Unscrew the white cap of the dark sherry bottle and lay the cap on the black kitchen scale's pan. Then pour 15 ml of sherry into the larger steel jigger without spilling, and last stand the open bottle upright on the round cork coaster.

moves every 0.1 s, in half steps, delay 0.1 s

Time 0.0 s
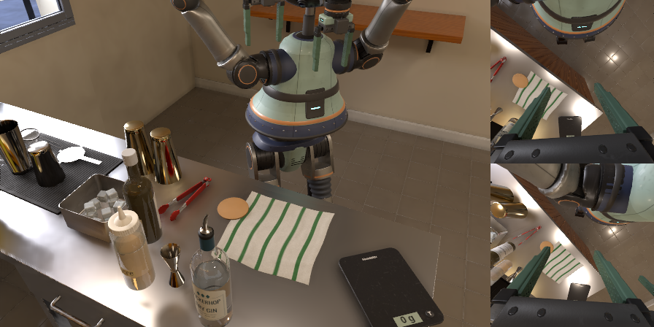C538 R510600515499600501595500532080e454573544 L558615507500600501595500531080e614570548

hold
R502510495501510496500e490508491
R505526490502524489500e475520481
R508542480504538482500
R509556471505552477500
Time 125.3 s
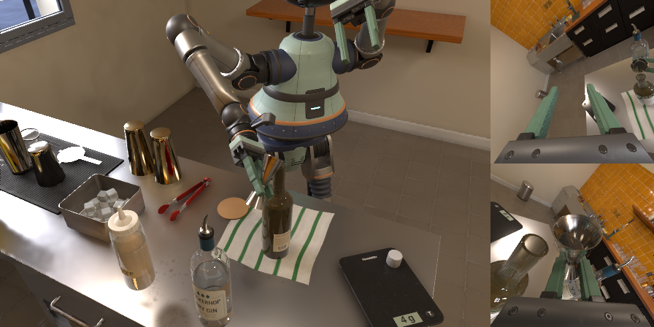C538 R507642402527529408432439460018e456586507 L556576433502548412422556529052e593579537

hold
hold
hold
hold
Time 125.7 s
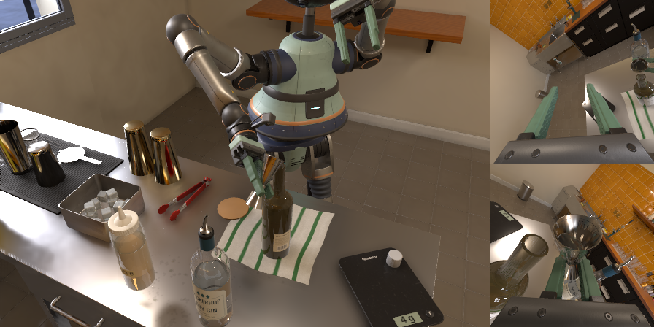C538 R507642402528529408432439460018e456586507 L556576433502548412422556529052e593579537

hold
hold
hold
hold
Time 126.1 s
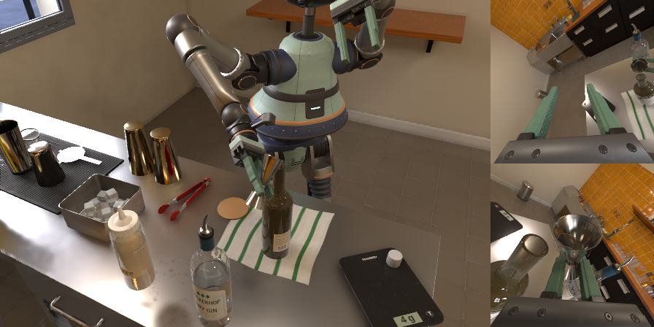C538 R507642402528529408432439460018e456586507 L556576433502548412422556529052e593579537

hold
hold
hold
hold
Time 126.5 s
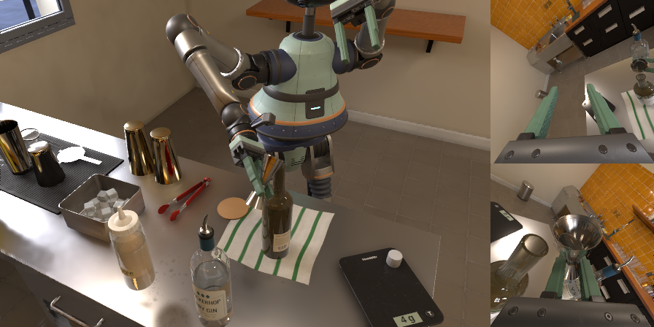C538 R507642402528529408432439460018e456586507 L556576433502548412422556529052e593579537

hold
hold
hold
hold
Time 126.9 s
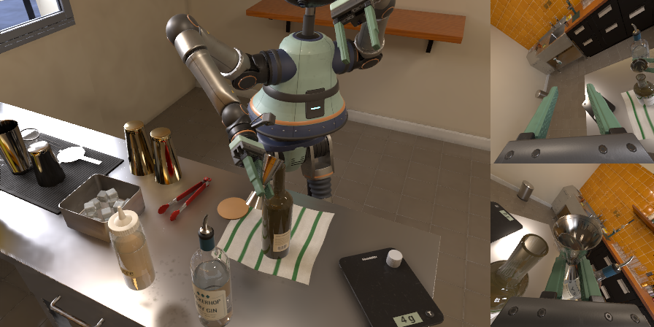C538 R507642402528529408432439460018e456586507 L556576433502548412422556529052e593579537

hold
hold
hold
R500502500497500503500e494508496
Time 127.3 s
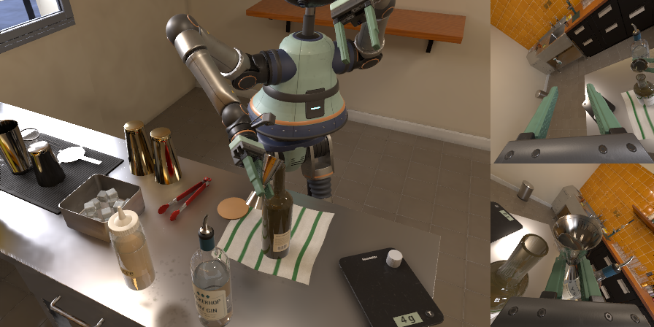C538 R507642402528529408432439460018e456586507 L556576433502548412422556529052e593579537

R499504498494500506500e489516493
R499504496492500507500
R497500497490500508500e489518493
R497498497488500508500
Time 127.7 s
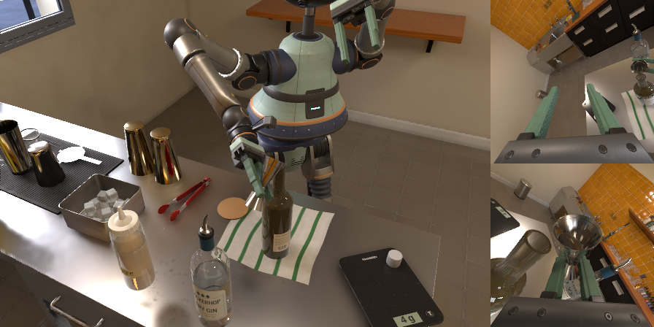C538 R507642402526524406436432465018e453590506 L556576433502547412422556529052e593579537

R497498497488500508500
R497496497490500508500
R497494499492500507500
R497494499492500507500
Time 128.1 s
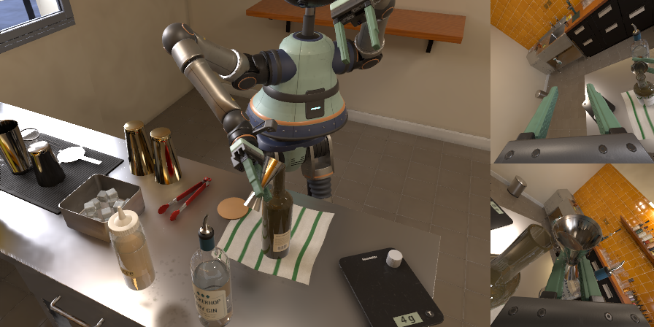C538 R506642401525519405439427469018e453591505 L556576433502548412422556529052e593579537

R499496498493500504500
R499496498495500504500
R499496498495500504500
R500496500
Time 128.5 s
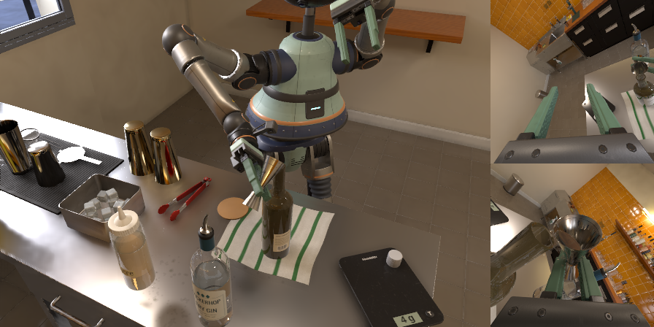C538 R506641401525515404442423473018e453592504 L556576433502548412422556529052e593579536

R500498500496502501500
R500498500
hold
hold
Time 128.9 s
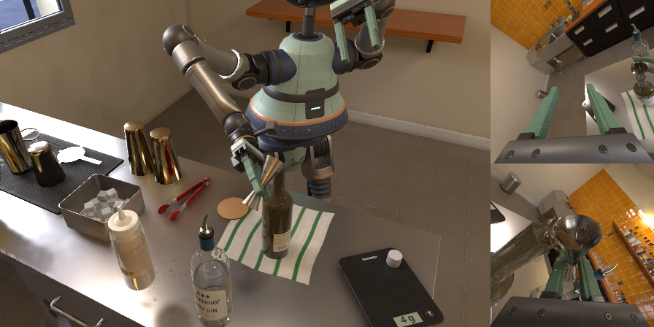C538 R506641401524514404443422475018e453592504 L556576433502548412422556529052e593579537

hold
hold
hold
hold
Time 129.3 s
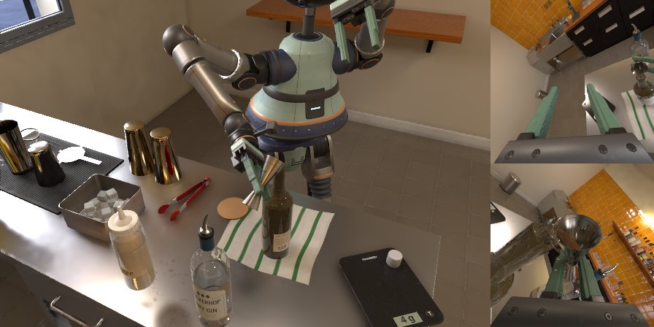C538 R506641401524514404443422475018e453592504 L556576433502548412422556529052e593579537

hold
R501502502505500496500
R501506504510498492500
R501506504508498493500
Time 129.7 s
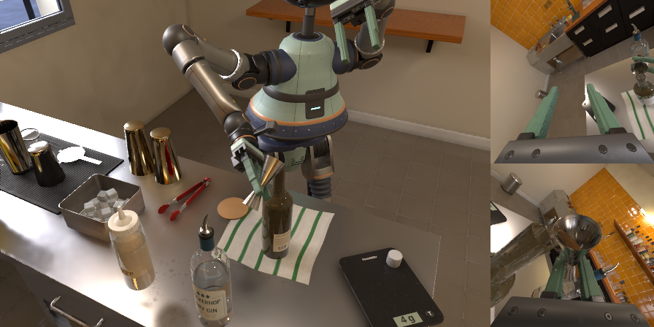C538 R506641401525517405441425471018e453592504 L556576433502548412422556529052e593579537

R501504502507500496500
hold
hold
hold
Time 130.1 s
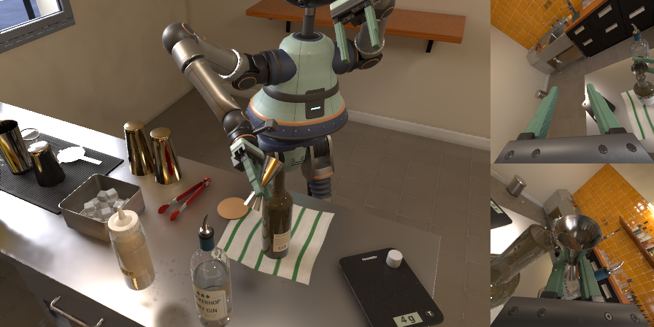C538 R506642401525519405439427469018e453591505 L556576433502548412422556529052e593579537

hold
hold
hold
hold
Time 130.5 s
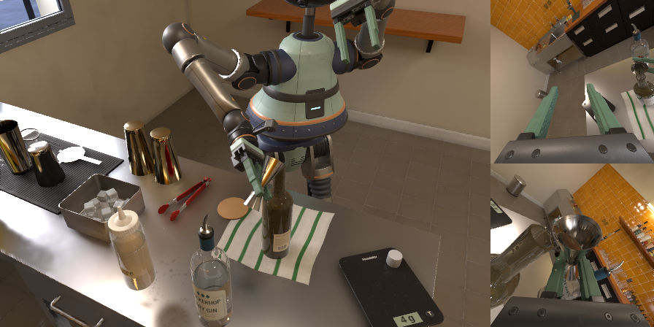C538 R506642401525519405439427469018e453591505 L556576433502548412422556529052e593579537

R499498498495500504500
R497494497492500507500
R497492497490500508500
R497490499488500508500
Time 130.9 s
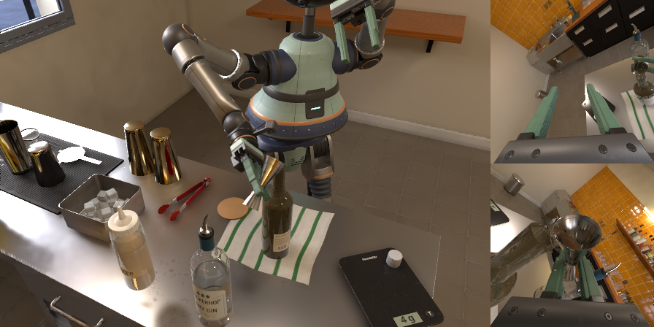C538 R506640401524514404443422474018e453592504 L556576433502548412422556529052e593579537

R499492498490500508500
R499494498493500504500
R500496500495500504500
R500498500
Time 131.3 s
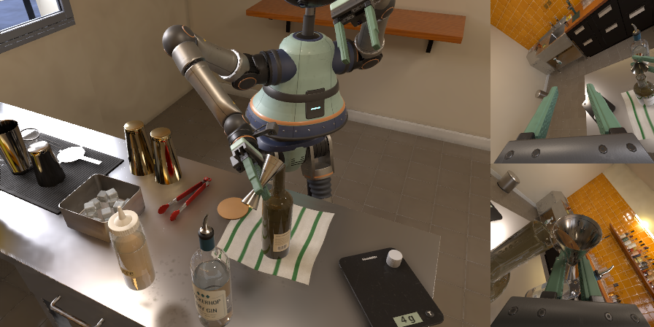C538 R506639401524511403446419478018e453592503 L556576433502548412422556529052e593579537

R500498500
hold
hold
hold
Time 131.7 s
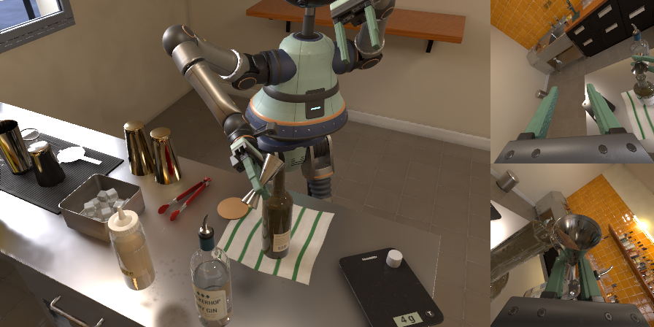C538 R506639401524511403446419478018e453592503 L556576433502548412422556529052e593579537

hold
hold
hold
R501504502505500496500
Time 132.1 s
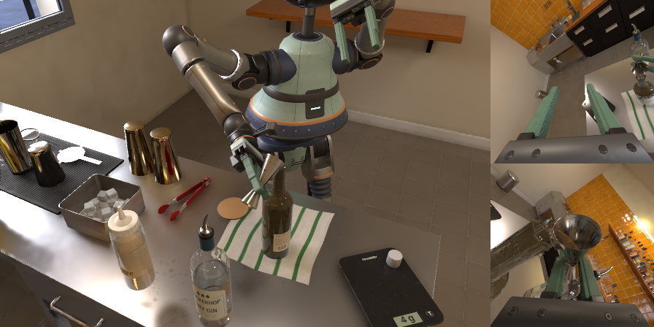C538 R506639401524511403446419478018e453592503 L556576433502548412422556529052e593579537

R503508503509500490500
R503510503513500489500
R503510503514500491500
R501504502509500495500
